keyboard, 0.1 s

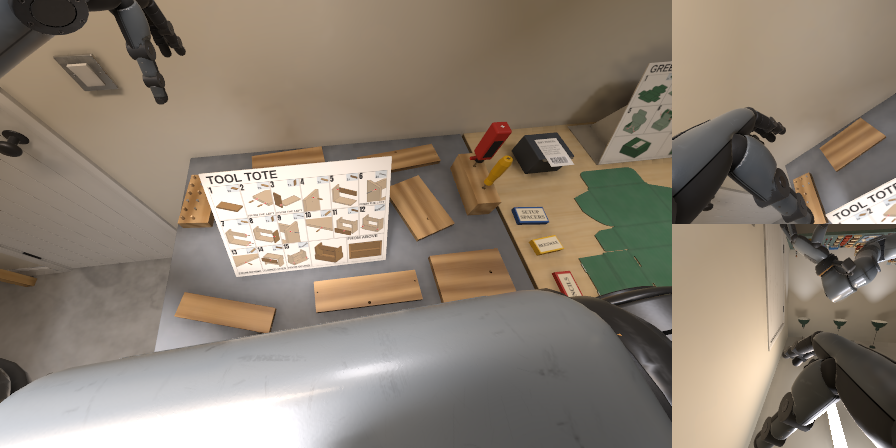R 7 -95 436, -37 -74 56, -93 27 -27, 96, tips 17 -13 122, 29 106 123, 6 107 125, -18 107 121. L -259 233 387, 0 100 0, 16 0 -99, 96, tips 17 13 122, 29 -106 123, 6 -107 125, -18 -107 121. Base. Head -9 62. Camera 698, 0 89 46, 100 0 0

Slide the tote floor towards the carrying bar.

R> d1 f2 w2 k1
